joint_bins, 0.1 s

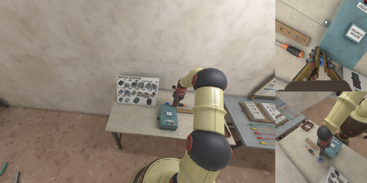R joints 19 28 31 80 0 41 140, 624 -198 123, -1 1 -100, -36 93 1, 8. Torso joints 262. Base. Camera 58 183 972, 66 -4 -75, -6 -100 0

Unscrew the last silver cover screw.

127 128 128 128 125 127 108 0 128 128 128 128
